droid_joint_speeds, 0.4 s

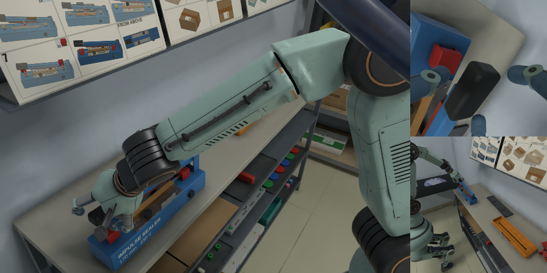R joints -36 6 110 -51 30 75, 482 255 991, 60 6 -80, 80 -6 60, 68, tips 0 -42 147, 37 21 146, -36 21 147. Torso joints 165. Base. Camera 51 498 1489, 47 -68 -57, -82 -58 1

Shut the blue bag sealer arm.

[-0.13, -0.27, 0.07, 0.17, 0.22, -0.14, 0.23, 0.000, -0.053, 0.000, 0.044, 0.026, 0.000, -0.047, 0.026, 0.000, 0.000, 0.000, 0.000, 0.000]
